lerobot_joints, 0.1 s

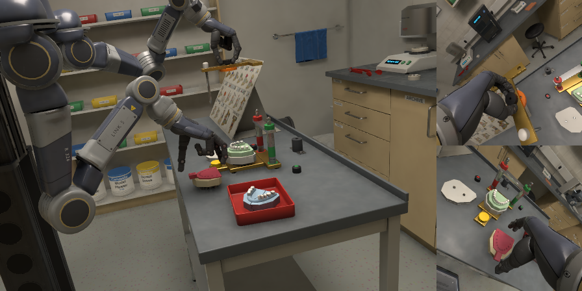R joints -11 1 -20 125 -17 -93 24, 378 -79 70, 0 0 -100, 100 3 0, 95, tips 15 -8 124, 24 102 125, 6 102 125, -10 40 66, -21 40 59. L joints 38 75 -48 97 49 -104 34, 544 207 293, 0 0 -100, -100 2 0, 23, tips 15 -25 125, 24 -64 125, 6 -64 125, -10 -43 56, -22 -42 51. Torso joints 644. Base. Camera 285 -940 393, 16 94 -31, 97 -21 -13
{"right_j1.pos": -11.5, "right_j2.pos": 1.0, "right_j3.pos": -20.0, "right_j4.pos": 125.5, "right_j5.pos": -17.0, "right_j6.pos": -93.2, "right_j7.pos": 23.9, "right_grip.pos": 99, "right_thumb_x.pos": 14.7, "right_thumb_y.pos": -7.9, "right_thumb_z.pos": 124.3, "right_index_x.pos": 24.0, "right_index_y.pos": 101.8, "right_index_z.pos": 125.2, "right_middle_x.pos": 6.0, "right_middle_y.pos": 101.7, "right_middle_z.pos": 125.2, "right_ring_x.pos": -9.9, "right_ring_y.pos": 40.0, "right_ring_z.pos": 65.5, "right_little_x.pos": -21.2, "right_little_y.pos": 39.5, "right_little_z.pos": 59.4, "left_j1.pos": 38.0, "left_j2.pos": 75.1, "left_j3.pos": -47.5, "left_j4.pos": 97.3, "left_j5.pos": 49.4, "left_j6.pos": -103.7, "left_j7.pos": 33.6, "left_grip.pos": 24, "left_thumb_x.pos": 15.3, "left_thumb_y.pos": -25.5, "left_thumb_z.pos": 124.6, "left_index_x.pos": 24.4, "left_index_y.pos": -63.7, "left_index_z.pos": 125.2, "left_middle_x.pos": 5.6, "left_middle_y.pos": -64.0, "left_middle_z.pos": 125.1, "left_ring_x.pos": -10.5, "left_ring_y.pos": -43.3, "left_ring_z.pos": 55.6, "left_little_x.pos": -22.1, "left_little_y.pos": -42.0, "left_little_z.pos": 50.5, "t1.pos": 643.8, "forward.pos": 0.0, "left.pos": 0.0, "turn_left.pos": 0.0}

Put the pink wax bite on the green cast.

{"right_j1.pos": -11.1, "right_j2.pos": -2.4, "right_j3.pos": -19.7, "right_j4.pos": 123.4, "right_j5.pos": -17.5, "right_j6.pos": -87.8, "right_j7.pos": 24.4, "right_grip.pos": 98, "right_thumb_x.pos": 14.7, "right_thumb_y.pos": -7.4, "right_thumb_z.pos": 124.3, "right_index_x.pos": 23.9, "right_index_y.pos": 101.9, "right_index_z.pos": 125.2, "right_middle_x.pos": 5.9, "right_middle_y.pos": 101.6, "right_middle_z.pos": 125.2, "right_ring_x.pos": -9.9, "right_ring_y.pos": 40.0, "right_ring_z.pos": 65.1, "right_little_x.pos": -20.9, "right_little_y.pos": 39.5, "right_little_z.pos": 59.4, "left_j1.pos": 38.0, "left_j2.pos": 75.2, "left_j3.pos": -47.5, "left_j4.pos": 97.3, "left_j5.pos": 49.4, "left_j6.pos": -103.8, "left_j7.pos": 33.6, "left_grip.pos": 9, "left_thumb_x.pos": 16.9, "left_thumb_y.pos": -44.5, "left_thumb_z.pos": 119.6, "left_index_x.pos": 22.5, "left_index_y.pos": -53.0, "left_index_z.pos": 121.6, "left_middle_x.pos": 5.4, "left_middle_y.pos": -56.1, "left_middle_z.pos": 122.0, "left_ring_x.pos": -10.7, "left_ring_y.pos": -43.6, "left_ring_z.pos": 55.4, "left_little_x.pos": -21.4, "left_little_y.pos": -41.2, "left_little_z.pos": 51.1, "t1.pos": 643.9, "forward.pos": -0.1, "left.pos": -0.1, "turn_left.pos": 0.0}
